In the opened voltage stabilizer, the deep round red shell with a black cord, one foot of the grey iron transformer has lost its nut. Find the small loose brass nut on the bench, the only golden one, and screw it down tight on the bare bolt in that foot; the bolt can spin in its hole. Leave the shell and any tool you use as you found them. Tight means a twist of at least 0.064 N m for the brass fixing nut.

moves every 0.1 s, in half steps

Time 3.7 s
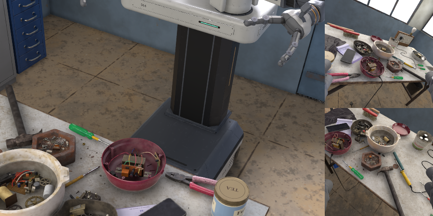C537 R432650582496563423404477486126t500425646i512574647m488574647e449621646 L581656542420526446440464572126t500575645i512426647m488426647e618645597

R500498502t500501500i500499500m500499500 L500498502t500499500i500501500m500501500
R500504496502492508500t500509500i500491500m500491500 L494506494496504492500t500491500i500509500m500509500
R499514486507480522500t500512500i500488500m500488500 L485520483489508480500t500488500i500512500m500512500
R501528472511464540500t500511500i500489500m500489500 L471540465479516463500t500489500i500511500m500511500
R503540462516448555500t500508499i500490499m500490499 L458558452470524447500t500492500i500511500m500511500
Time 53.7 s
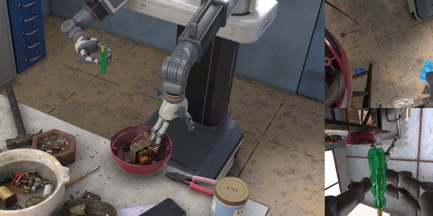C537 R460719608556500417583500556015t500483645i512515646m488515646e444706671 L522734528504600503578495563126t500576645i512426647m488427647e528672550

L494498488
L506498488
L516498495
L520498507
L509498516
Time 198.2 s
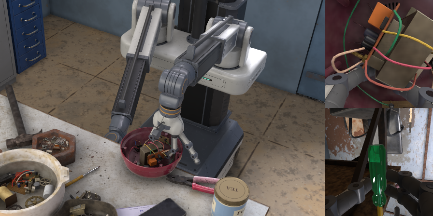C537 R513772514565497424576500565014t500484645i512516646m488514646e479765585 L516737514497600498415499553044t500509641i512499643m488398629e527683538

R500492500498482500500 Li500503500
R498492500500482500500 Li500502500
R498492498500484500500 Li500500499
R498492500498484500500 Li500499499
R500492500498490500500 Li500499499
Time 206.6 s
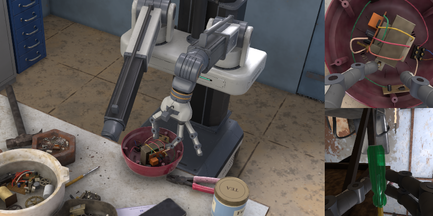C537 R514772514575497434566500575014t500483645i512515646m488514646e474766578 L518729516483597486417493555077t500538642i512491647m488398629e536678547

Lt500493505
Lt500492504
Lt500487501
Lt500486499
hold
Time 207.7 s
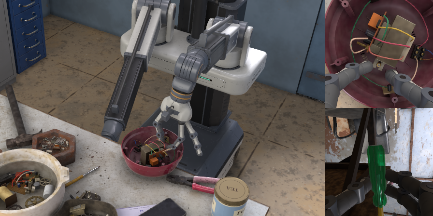C537 R514772514574498433567501574014t500483645i512515646m488514645e474766578 L518729516483597486417493555059t500517645i512484647m488398629e536678547

R502494506500530500500
R502496504500530500500
R502496504500530500500
R502494504498530500500
R500494504498532500500
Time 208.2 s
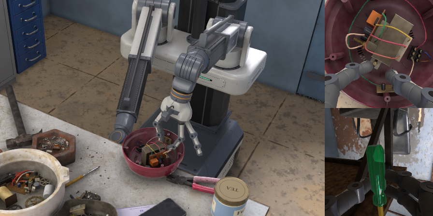C537 R514772514555498416584500555014t500483645i512514645m488513645e485765589 L518729516483597486417493555059t500517645i512484647m488398629e536678547

R502494504500530500500
R502494504500530500500
R504494504500530500500
R502496502500530500500i500483493
R502496502498530500500
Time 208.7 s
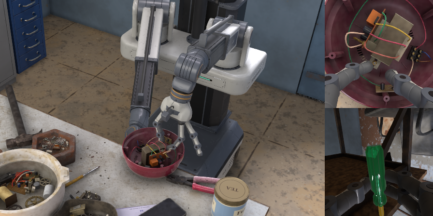C537 R514772514531498405595501531014t500483645i512514645m488514645e497764596 L518729516483597486417493555059t500517645i512484647m488398629e536678547

R502494502498530500500
R502496504500530500500
hold
R500496502500508500500
hold
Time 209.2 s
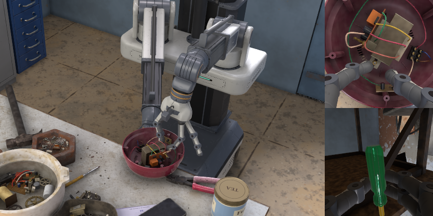C537 R514772514513498401599501513014t500483645i512514645m488514645e506764599 L518729516483597486417493555059t500517645i512484647m488398629e536678547

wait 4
R498494502
hold
hold
hold
L500478502
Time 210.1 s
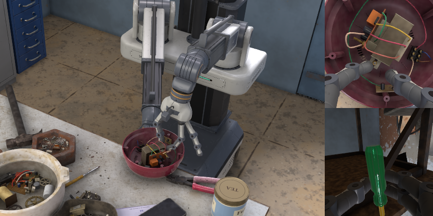C537 R514772514513498401599501513014t500483645i512514645m488514645e506764599 L518729516483597486417493555059t500517645i512484647m488398629e536678547

L502458502
L502446502
L502450502
L500466500
L500484502
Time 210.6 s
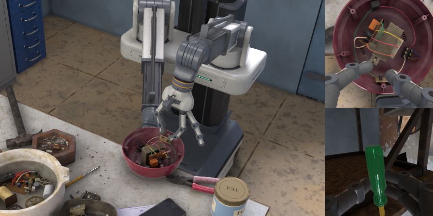C537 R514772514513498401599501513014t500483645i512514645m488514645e506764599 L518719516483597486417493555059t500517645i512484647m488398629e536669547

hold
hold
L500496502
Lt500510500i500490499m500505503
L502496504498494500500m500513508
L504498506496484498500m500513509
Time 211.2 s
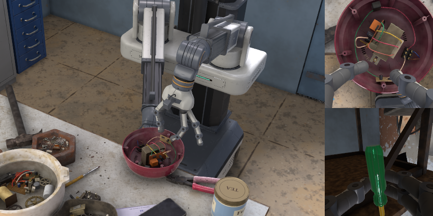C537 R514772514513498401599501513014t500483645i512514645m488514645e506764599 L518719516483597485415493553067t500525645i512476646m488406634e536669547

L504498508494474498500i500496500m500512508
L506498510492466498500m500510506
L508498512492462498500m500514508
L508498512492460496500m500512507
Rt500521490i500484493 L506498510492460496500m500510505
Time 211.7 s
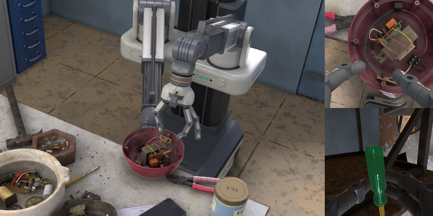C537 R514772514513498401599501513014t500483645i512514645m488514645e506764599 L520720517492596475403498525061t500527645i512474646m488424645e534670554

L506500510490460498500m500510502
L506500512490460498500m500511501
L508502512492460498500m500513500
L506502510492462496500m500512500
L506502510492462496500m500512500
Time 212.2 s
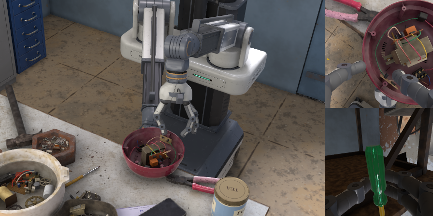C537 R514772514513498401599501513014t500483645i512514645m488514645e506764599 L522721519504594466400501491052t500527645i512474646m488442646e530672561

L506502510492462496500m500512500
L506502510492460498500m500512500
L508504510492460498500m500512500
L508504510492462498500m500512500
L504502510492470498500m500512500
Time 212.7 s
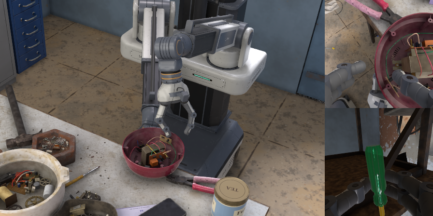C537 R514772514513498401599501513014t500483645i512514645m488514645e506764599 L524722521517592464409500458044t500527645i512474646m488459647e525675564

L502500508494478498500m500512500
L502498506496488498500m500512500
L502498502t500497499i500502500m500501500
Lt500501500i500499500m500502500
Lt500501500i500499500m500504500
Lm500505500
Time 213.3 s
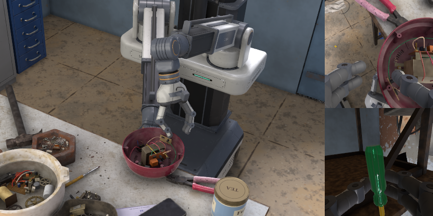C537 R514772514513498401599501513014t500483645i512514645m488514645e506764599 L525723521521590463412500452038t500527645i512474646m488470647e523676565

hold
Rt500522490i500485494 L500496504
hold
hold
L500496504
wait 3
L502500500t500496500i500505500m500505500
L506506496500502500500
